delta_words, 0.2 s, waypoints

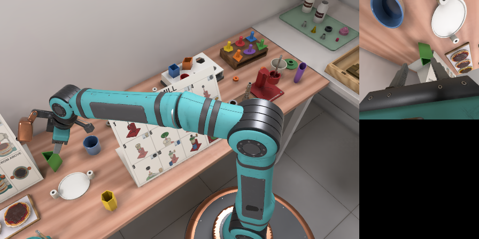R -429 875 563, -43 90 -6, 16 1 -99, 59. Base. Camera 1006, 0 80 60, 100 0 0

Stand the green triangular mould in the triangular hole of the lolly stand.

R left 15 down 4 near 28 tipaway 0 B500500500
